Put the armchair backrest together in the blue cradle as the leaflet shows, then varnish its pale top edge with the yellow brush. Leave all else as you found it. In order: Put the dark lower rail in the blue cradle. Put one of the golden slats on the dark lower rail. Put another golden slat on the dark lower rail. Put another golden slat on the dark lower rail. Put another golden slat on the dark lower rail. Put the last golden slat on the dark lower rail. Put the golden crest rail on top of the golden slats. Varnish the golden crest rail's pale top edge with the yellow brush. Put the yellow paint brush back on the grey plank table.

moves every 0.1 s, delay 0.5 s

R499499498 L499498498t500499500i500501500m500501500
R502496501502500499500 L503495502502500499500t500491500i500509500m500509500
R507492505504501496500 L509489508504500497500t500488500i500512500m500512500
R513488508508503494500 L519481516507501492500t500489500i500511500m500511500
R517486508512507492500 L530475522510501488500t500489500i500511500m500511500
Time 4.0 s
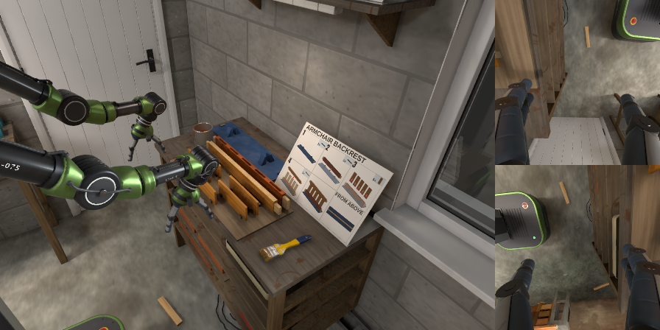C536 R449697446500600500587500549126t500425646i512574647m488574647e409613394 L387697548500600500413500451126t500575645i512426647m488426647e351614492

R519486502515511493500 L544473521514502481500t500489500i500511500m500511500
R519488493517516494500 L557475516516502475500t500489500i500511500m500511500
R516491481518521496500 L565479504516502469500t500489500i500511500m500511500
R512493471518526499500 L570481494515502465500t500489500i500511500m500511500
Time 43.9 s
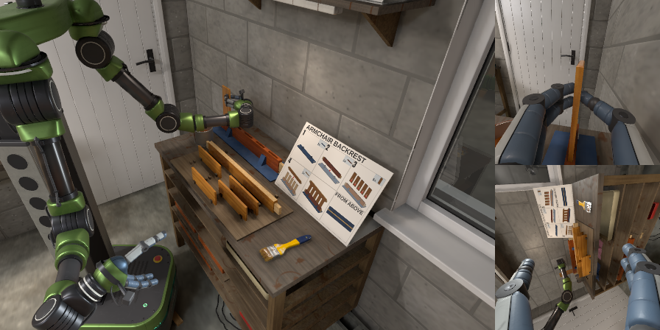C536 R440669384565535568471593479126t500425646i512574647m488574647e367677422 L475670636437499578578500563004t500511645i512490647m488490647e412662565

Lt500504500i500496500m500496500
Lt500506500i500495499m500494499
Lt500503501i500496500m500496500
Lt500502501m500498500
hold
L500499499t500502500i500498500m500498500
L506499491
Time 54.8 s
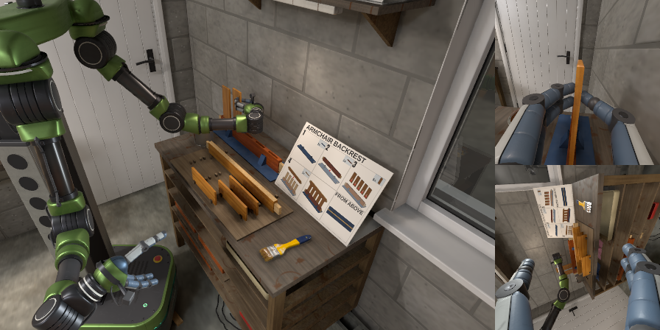C536 R440669384565535568471593479126t500425646i512574647m488574647e367677422 L489665614443500582582501557003t500510645i512490646m488490646e420657556

hold
hold
hold
L499501501t500490496i500509496m500510496
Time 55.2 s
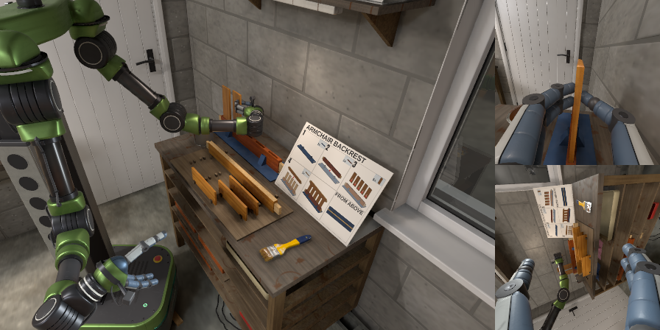C536 R440669384565535568471593479126t500425646i512574647m488574647e367677422 L489668615443500582582501557003t500510645i512490646m488490646e420657556

Lt500499500i500501500m500501500
Lt500501500i500499500m500499500
Lt500502500i500497500m500497500
Lt500503499i500496499m500497499
Lt500505500i500495500m500495500
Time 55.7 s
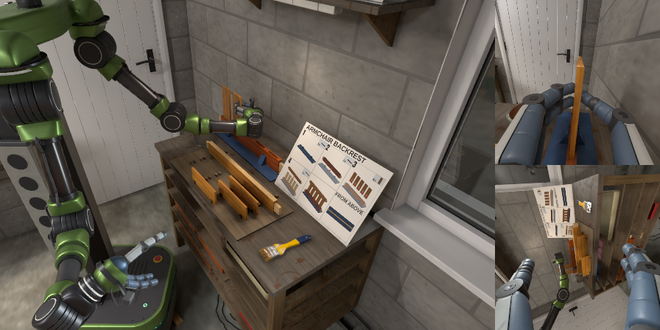C536 R440669384565535568471593479126t500425646i512574647m488574647e367677423 L489670614443500582582501557004t500511645i512490647m488490647e421656556

Lt500505500i500496500
Lm500497500
L502499495t500503500i500497500m500497500
L509500486
L510500474497500497500
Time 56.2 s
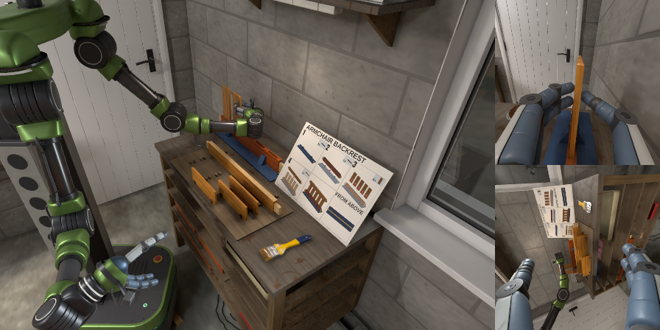C536 R440669384565535568471593479126t500425646i512574647m488574647e367677422 L489670614443500582582501557010t500514645i512486646m488487646e421656556

L503501466492501493500
L493501462486501490500
L485501464483501488500
L481500466481500487500
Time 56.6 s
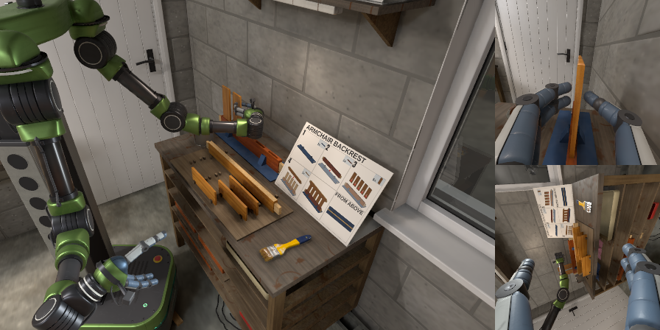C536 R440669384565535568471593479126t500425646i512574647m488574647e367677422 L490670614443500582582501557019t500519645i512483647m488483647e421656556

L480501467481500487500
L480502468480501487500
L479503468481501487500
L479502468481500487500
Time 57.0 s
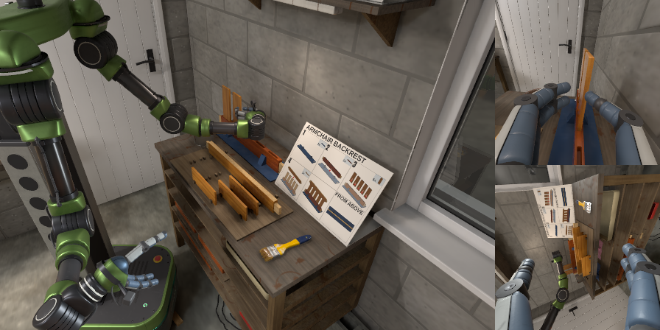C536 R440669384565535568471593479126t500425646i512574647m488574647e367677423 L491671602445513582583500556021t500519645i512481647m488482647e422655551

L479502468481500487500
L479502468480500487500
L479502468480500487500
L479502469481500487500
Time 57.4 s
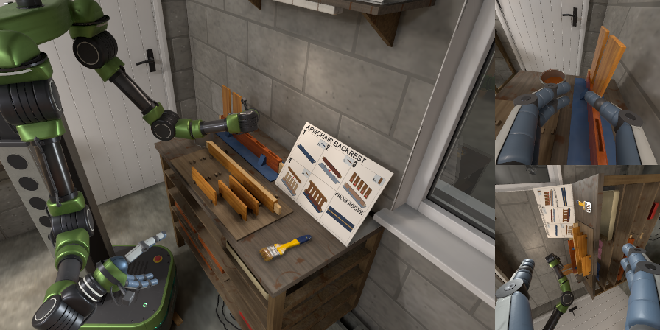C536 R440669384565535568471593479126t500425646i512574647m488574647e367677422 L484673590450540577584499555021t500519645i512481647m488482647e413662548

L479502469481500487500
L479503469481500487500
L478503469480500487500
L478503469480501487500
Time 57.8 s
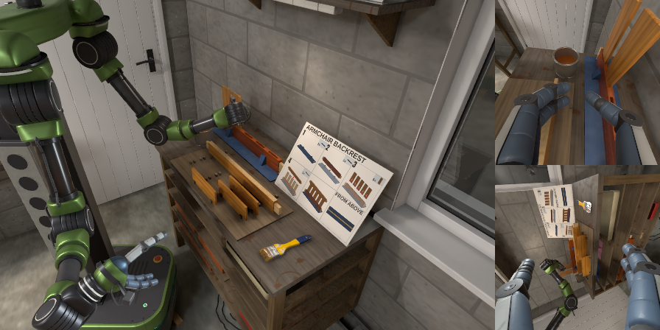C536 R440669384565535568471593479126t500425646i512574647m488574647e367677422 L478674578459564565584498555021t500519645i512481647m488482647e406666546

L478503469480501487500
L479503469481501487500
L479504469481500487500
L479504469480500487500
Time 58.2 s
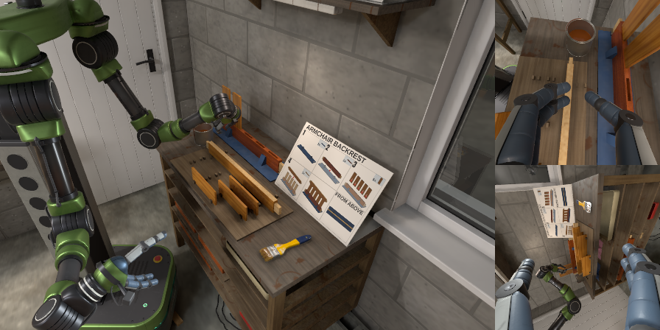C536 R440669384565535568471593479126t500425646i512574647m488574647e367677422 L471676566472583548584497555021t500519645i512481647m488482647e398670546

L478504469480500487500
L478504470480501487500
L478504470481501487500
L478504469480501487500
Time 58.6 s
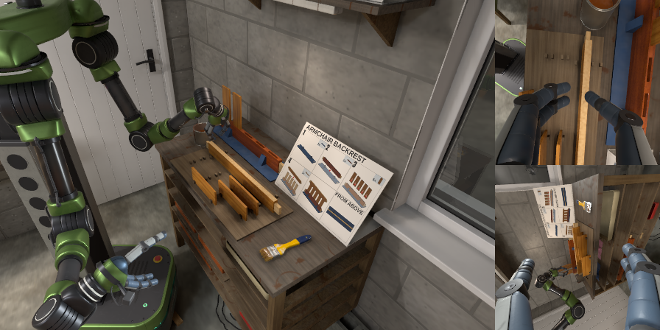C536 R440669384565535568471593479126t500425646i512574647m488574647e367677422 L464677554488595527584495554021t500519645i512481647m488482647e389674546

L479504469480501487500
L479506469480501486500
L479508469480501486500
L480517472482501488500
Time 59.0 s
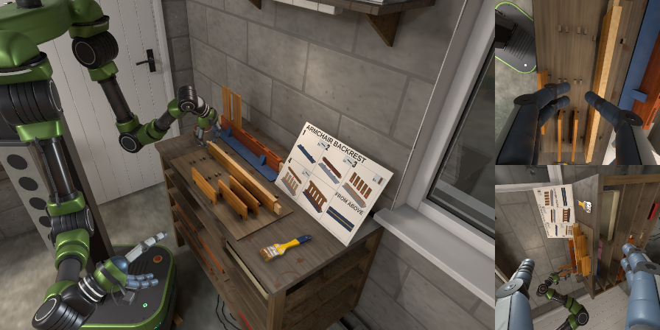C536 R440669384565535568471593479126t500425646i512574647m488574647e367677422 L458679542504600505583494555021t500519645i512481647m488482647e377677549

L483530477485501490500
L488538484489500493500
L493536491
L496526497497500498500
